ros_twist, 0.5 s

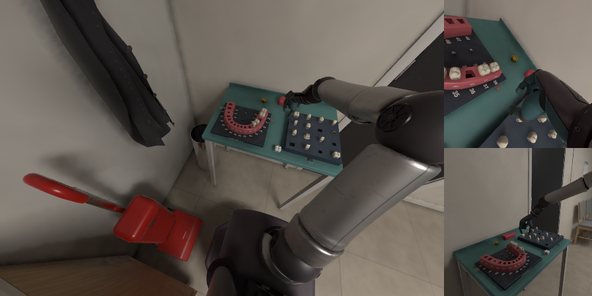R 643 63 901, 0 1 -100, 90 44 0, 19, tips 15 23 124, 15 71 126, 6 43 74, -10 41 65, -21 39 59. Base. Camera 9 178 1416, 52 19 -83, 34 -94 0

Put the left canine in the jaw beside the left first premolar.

twist: {linear: {x: 0.125, y: -0.200, z: -0.030}, angular: {x: -0.01, y: 0.01, z: -0.68}}
gripper: {position: 0.019}
thumb: {thumb_x: 0.000, thumb_y: 0.000, thumb_z: 0.000}
index: {index_x: 0.000, index_y: 0.000, index_z: 0.000}
middle: {middle_x: 0.000, middle_y: 0.000, middle_z: 0.000}
ring: {ring_x: 0.000, ring_y: -0.001, ring_z: 0.002}
little: {little_x: 0.000, little_y: 0.000, little_z: 0.000}
cmd_vel: {linear: {x: 0.000, y: 0.000}, angular: {z: 0.000}}
